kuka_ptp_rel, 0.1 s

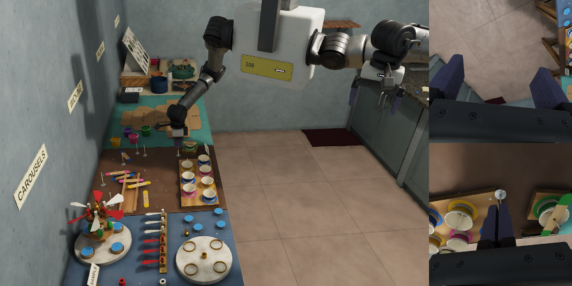R joints -47 20 15 117 26 -73 52, 109 -402 104, 1 0 -100, -82 -57 0, 1. L joints 147 78 -127 122 109 -100 42, 369 402 627, 0 0 -100, 0 -100 0, 94. Torso joints 598. Base. Camera 1298 408 1000, -76 -39 -53, -47 88 3

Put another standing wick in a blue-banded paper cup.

R: PTP_REL {A1 -0.95, A2 -1.50, A3 -1.25, A4 3.06, A5 -2.18, A6 -1.44, A7 1.30}
R: GRIP(0.5)
L: PTP_REL {A1 0.02, A2 0.02, A3 0.01, A4 -0.03, A5 -0.02, A6 -0.06, A7 -0.04}
